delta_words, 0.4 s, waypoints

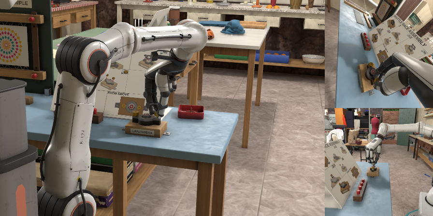R -2 451 1498, 0 100 0, -53 0 85, 10, tips 21 51 177, 34 82 178, 9 82 178, -14 61 79, -31 59 72. Base. Camera 1334, 1 29 96, 100 -3 0

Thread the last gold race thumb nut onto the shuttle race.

R left 1 down 6 tipaway 0 close 10t503516495i498492497m499494498r500500500l501500500 B500500500
